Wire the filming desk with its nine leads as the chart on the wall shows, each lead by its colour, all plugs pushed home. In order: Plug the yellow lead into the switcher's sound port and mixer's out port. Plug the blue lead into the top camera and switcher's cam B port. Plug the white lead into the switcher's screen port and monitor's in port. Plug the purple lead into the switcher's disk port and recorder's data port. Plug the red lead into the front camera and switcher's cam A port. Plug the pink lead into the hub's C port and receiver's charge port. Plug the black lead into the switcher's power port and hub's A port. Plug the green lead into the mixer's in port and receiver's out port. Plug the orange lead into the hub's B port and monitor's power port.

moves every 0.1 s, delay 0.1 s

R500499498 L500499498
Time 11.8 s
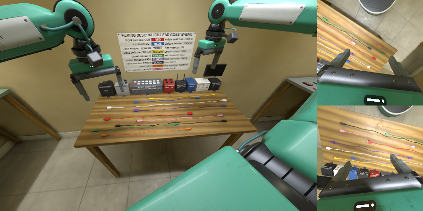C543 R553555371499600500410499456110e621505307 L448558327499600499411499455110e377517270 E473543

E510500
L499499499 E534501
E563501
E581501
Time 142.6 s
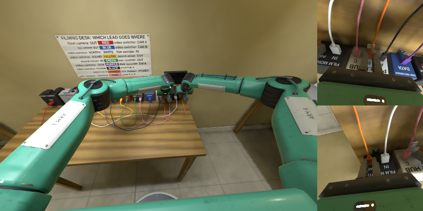C544 R542627409497591542400499495012e607554321 L508628407496590543400499493012e438559326 E496543

L499498498
hold
R500496498 L499495497
R500493496 L499489493
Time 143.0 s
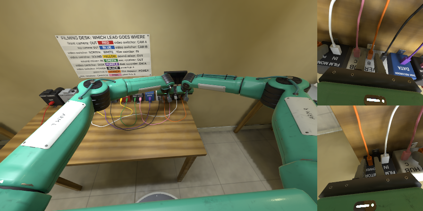C544 R542627408496591542400499494023e608554321 L508628406496590542400499493023e438559326 E496543

R499488494 L492482489
R499483491e504491497 L480477486
R494481488e501490499 L466478485500501500500
R486482488e498491500 L454483486
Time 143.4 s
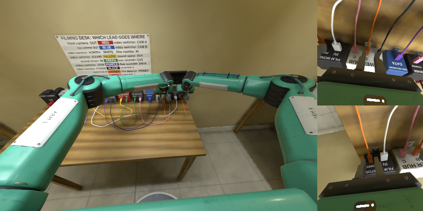C544 R542623406496591542400498494023e609551320 L504621402496590543400499493023e431554326 E496543

R480485489e493493503 L447487488
R476486490e488494506 L446489489499501500500
R475487490e486496507 L447489489
R475488490500499500500e485494507 L447489488
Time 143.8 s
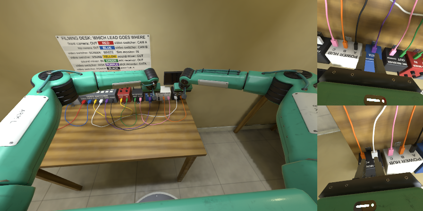C544 R535616401496591542400499494023e608548321 L483615397497590543400499494023e409548323 E496543

R475488489 L446488488500500500500
R475487489 L446488488500501500500
R475487490 L447489488500501500540
R475488490500499500500 L448489489500500500540
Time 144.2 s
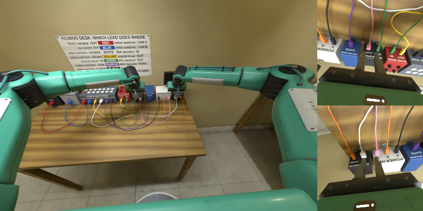C544 R524611397496591542400499493023e602544323 L459610393498590543400500495023e388545314 E496543

R475488490501499500540 L447488489499500500540
R476488489501499500540 L447488488499501500540
R476487489500499500540e481492506 L448488488500501500540
R476487490500500500540 L448488488500500501523
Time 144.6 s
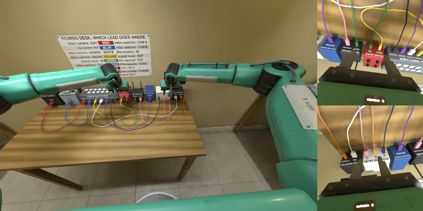C544 R513606393496590542400499492053e596542326 L436606388499591542400500496088e370544302 E496543

R476488490500500500539 L448488488
R476488490500499500500 L448488489500500500500e475499470
R476487490 L449488489500501500500e476499468
R476487490 L448488488e479501470
